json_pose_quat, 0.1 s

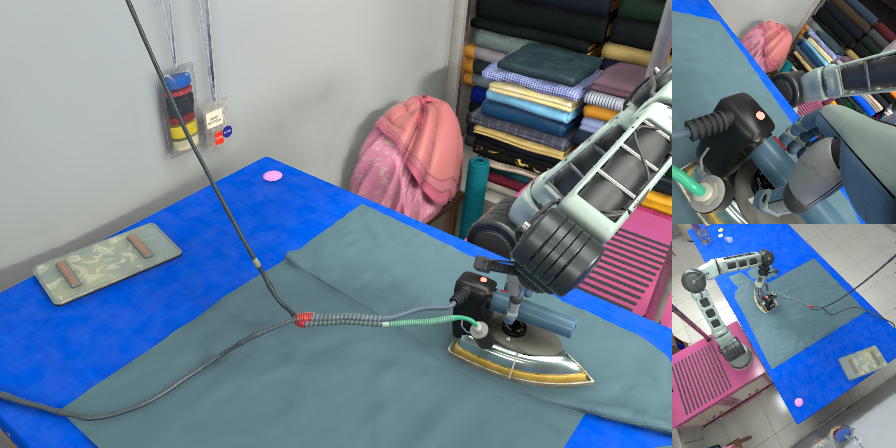R 620 99 109, 1 -11 -99, -91 -41 4, 50, tips 13 8 104, 17 72 105, 3 71 105, -10 70 102, -23 72 92. Camera 1342 361 742, -63 -53 -56, -64 77 0
{"arm": {"position": [0.620, 0.099, 0.109], "rotation": [0.044, 0.838, -0.543, 0.031], "gripper": 0.050, "thumb": [0.013, 0.008, 0.104], "index": [0.017, 0.072, 0.105], "middle": [0.003, 0.071, 0.105], "ring": [-0.010, 0.070, 0.102], "little": [-0.023, 0.072, 0.092]}}

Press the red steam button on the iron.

{"arm": {"position": [0.613, 0.101, 0.113], "rotation": [0.042, 0.838, -0.542, 0.033], "gripper": 0.047, "index": [0.017, 0.066, 0.106], "middle": [0.003, 0.069, 0.105], "little": [-0.023, 0.072, 0.091]}}
